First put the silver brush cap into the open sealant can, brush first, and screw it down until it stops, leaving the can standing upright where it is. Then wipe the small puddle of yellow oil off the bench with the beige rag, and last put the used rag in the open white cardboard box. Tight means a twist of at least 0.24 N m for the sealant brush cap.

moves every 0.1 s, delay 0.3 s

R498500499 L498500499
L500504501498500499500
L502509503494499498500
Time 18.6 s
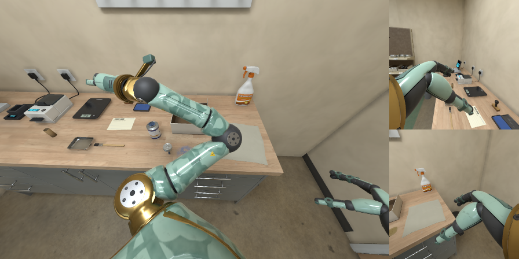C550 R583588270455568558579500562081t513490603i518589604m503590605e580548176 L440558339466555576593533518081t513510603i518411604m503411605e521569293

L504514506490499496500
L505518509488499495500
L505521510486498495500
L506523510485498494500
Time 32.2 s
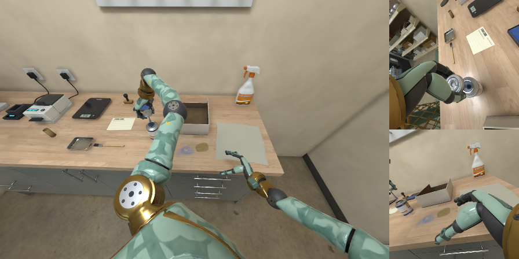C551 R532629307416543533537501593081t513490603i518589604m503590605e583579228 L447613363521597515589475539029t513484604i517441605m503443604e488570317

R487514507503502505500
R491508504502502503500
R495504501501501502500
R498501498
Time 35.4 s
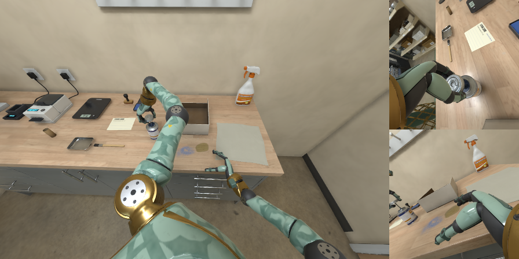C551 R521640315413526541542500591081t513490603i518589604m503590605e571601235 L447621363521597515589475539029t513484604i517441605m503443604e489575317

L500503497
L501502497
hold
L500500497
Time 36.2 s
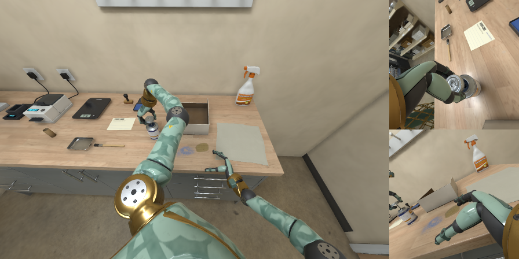C551 R521640315413526541542500591081t513490603i518589604m503590605e571601235 L447623363521597515589475539029t512483604i517441605m503443604e489576317

L499505497
L500506497
L500505497
L500504497t501493499i500505499
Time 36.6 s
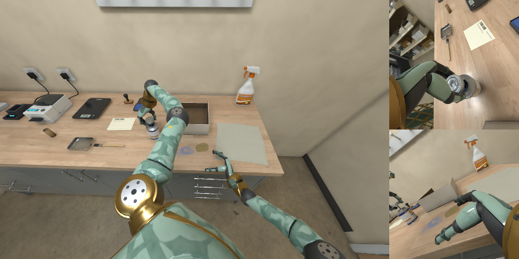C551 R521640315413526541542500591081t513490603i518589604m503590605e571601235 L446625363521597515589475539029t512483604i517441605m503443604e489577317

L500503497t500498500i500502500
Lt500501500i500499500m500499500
L499500497t500502500i500498500m500498500
L498500496t500499500i500499500m500499500
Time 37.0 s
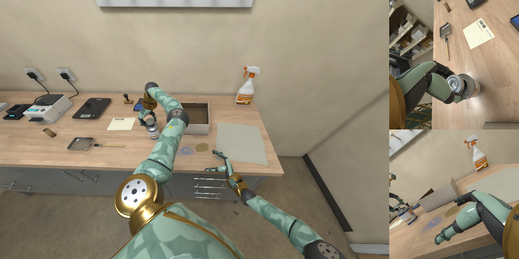C551 R521640315413526541542500591081t513490603i518589604m503590605e571601235 L446627363521597515589475539029t512484604i517441605m503443604e489578317

L498500496t500501500i500499500m500498500
L498501497t500504500i500496500m500496500
L498501497t501506500i500493500m500491501
L499501496t501503500i500495500m500493501
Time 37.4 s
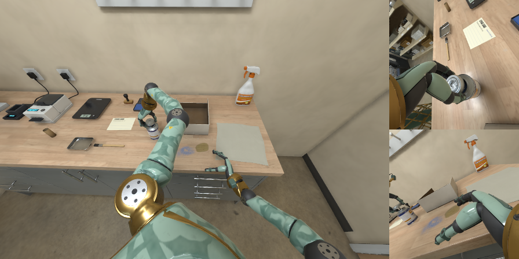C551 R521640315413526541542500591081t513490603i518589604m503590605e571601235 L446627363521597515589475539033t512486604i517439605m503442604e489578317

Lt501504500i500494500m500489501
Lm500494500
Lm500496500
Lt500501500
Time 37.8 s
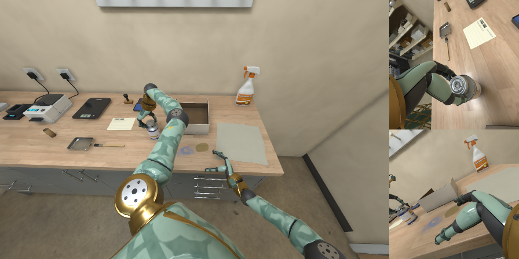C551 R521640315413526541542500591081t513490603i518589604m503590605e571601235 L445628362521597515589475539044t512490604i517433605m503434605e489579317

hold
Lt500502500i500497500m500497500
hold
L500499498t500503500i500497500
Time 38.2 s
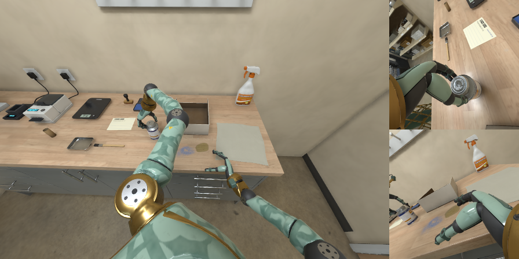C551 R521640315413526541542500591081t513490603i518589604m503590605e571601235 L445628362521597515589475539050t513492604i517430605m503430605e489579317

L500498498499500502500
L501497498497500504500t500503500i500498500m500498500
L502497499495500507500
L502497499494500509500t500502500i500497500m500497500
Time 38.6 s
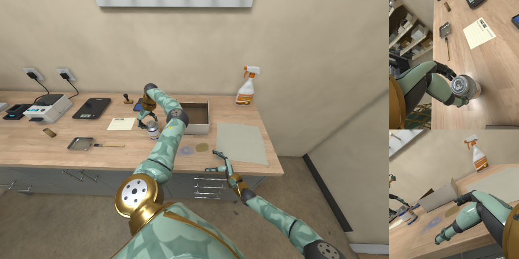C551 R521640315413526541542500591081t513490603i518589604m503590605e571601235 L445628363520597515589475539055t513494605i517427605m503427605e489579317

L502497499494500509500
L501497498494500508500t500502500
L500498497495500506500
L501498497497500504500
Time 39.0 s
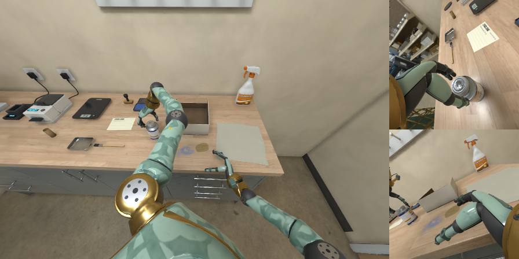C551 R521640315413526541542500591081t513490603i518589604m503590605e571601235 L446627363509599507591489540060t512497605i518425605m503425605e488580317

hold
L500499496500500501500
hold
hold
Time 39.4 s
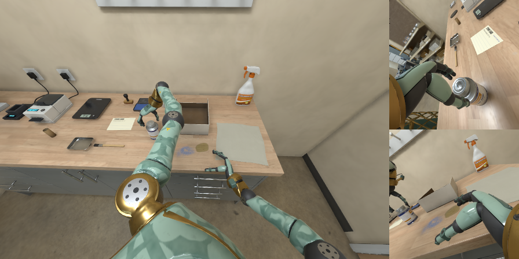C551 R521640315413526541542500591081t513490603i518589604m503590605e571601235 L446626364501600500591499541062t512498605i518424605m503424605e485582318

hold
hold
L500499495
hold
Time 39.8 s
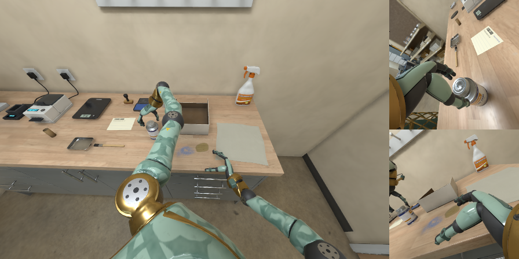C551 R521640315413526541542500591081t513490603i518589604m503590605e571601235 L446626364500600500591500541062t512498605i518424605m503424605e485582318

L501499495
hold
hold
hold
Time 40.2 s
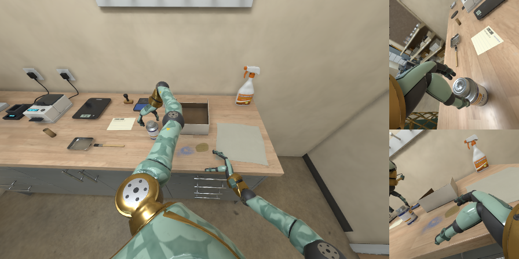C551 R521640315413526541542500591081t513490603i518589604m503590605e571601235 L446626363500600500591500541062t512498605i518424605m503424605e485582318

L499501496499500497500t500499500i500501500m500501500
L498502496498500495500t501500500
L497503496498499495500t500495500i500504500m500502500
L497504496498499495500t500497500m500503500
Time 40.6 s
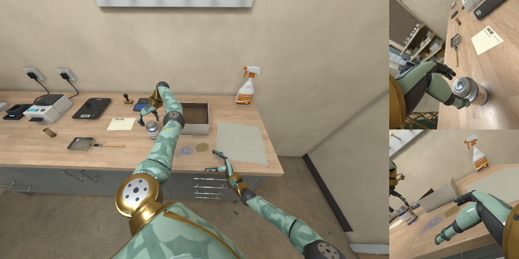C551 R521640315413526541542500591081t513490603i518589604m503590605e571601235 L446626363501600500591499541062t512498605i518424605m503424605e485582318

L498505495499500496500m500501500
L500505494t500493500i500506500m500503500
Lt500498500i500502500m500501500
Lt500493500i500504500m500503500
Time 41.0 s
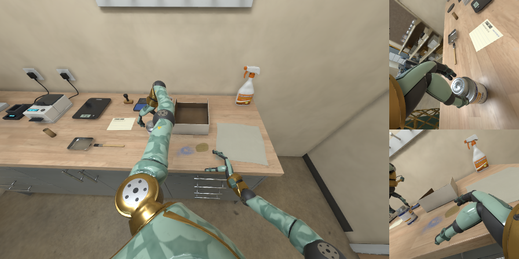C551 R521640315413526541542500591081t513490603i518589604m503590605e571601235 L445628364508600497591494542056t513495605i517427605m503426605e478581319

Lt500502500i500497500m500501500
Lt500493500i500509500m500508500
Lt500490500i500510500m500512500
Lm500512500
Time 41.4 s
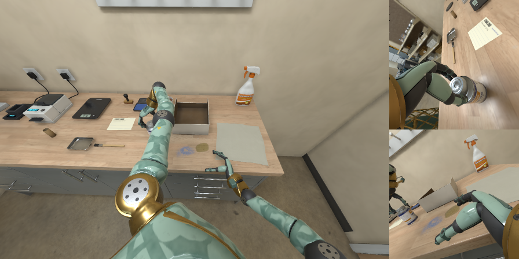C551 R521640315413526541542500591081t513490603i518589604m503590605e571601235 L445629364509600497591493542049t513490605i517431605m503428605e477582319

Lt500498500i500500499m500499500
Lt501493498i500502499
L501500495t501488498i500505499m500499499
L500499495m500502499
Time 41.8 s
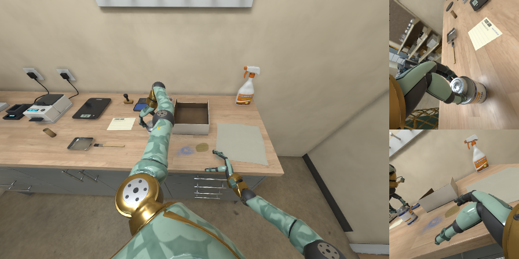C551 R521640315413526541542500591081t513490603i518589604m503590605e571601235 L445629364509600497591493542040t513488605i518436605m503436606e477582319

L500497495t501489498i500510499m500506499
L501496494501500501500
L502496493501500503500t501489498
L504497493502500505500
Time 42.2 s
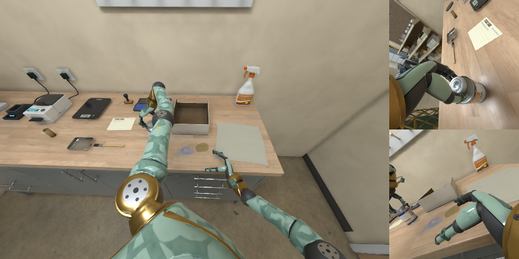C551 R521640315413526541542500591081t513490603i518589604m503590605e571601235 L445629364509600497591493542040t513485604i518434605m503433605e477582319

L504498494502500506500
L503499494502500505500
hold
hold
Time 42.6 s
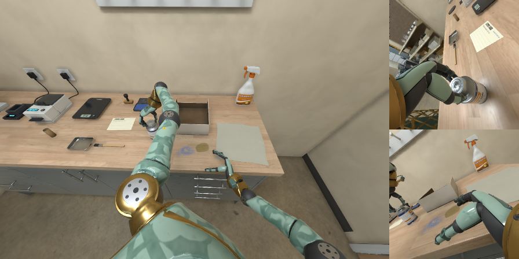C551 R522640315413526541542500591081t513490603i518589604m503590605e571601235 L446628363504600499591497542039t513486604i518435605m503435605e482582319

hold
hold
L500499497500500501500t501485497i499510498m501504499
L500499498t501482497i499512498m501505499
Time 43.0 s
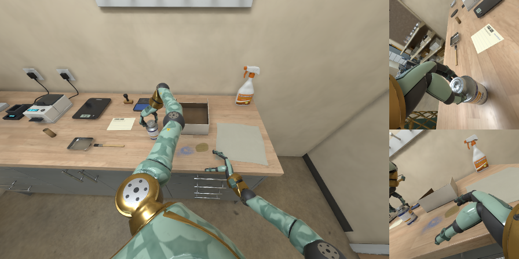C551 R521640315413526541542500591081t513490603i518589604m503590605e571601235 L446628363501600500591499541039t513486604i518435605m503435605e485583318

L500501497
L500503496500501500500
L500504496i499513498
L500504495
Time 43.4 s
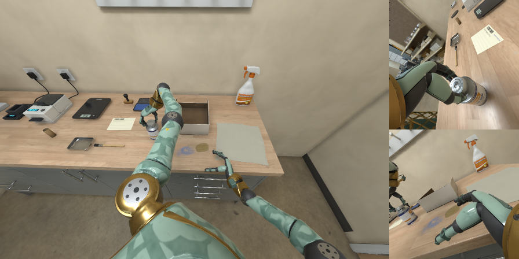C551 R521640315413526541542500591081t513490603i518589604m503590605e571601235 L446628364500600500591500541039t513486604i518435605m504435605e484583318

L500503495
L500504495
hold
hold
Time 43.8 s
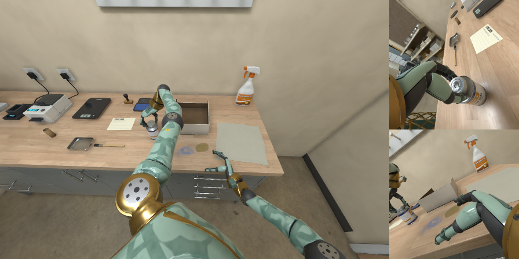C551 R521640315413526541542500591081t513490603i518589604m503590605e571601235 L446629364499600500591501541038t513486604i518436605m504435605e484584318

hold
L500503497500513499500t501479495i500514497m500505499e517508496
L501503497500527499500t501478495
L501503497500534499500i500514497m500505499
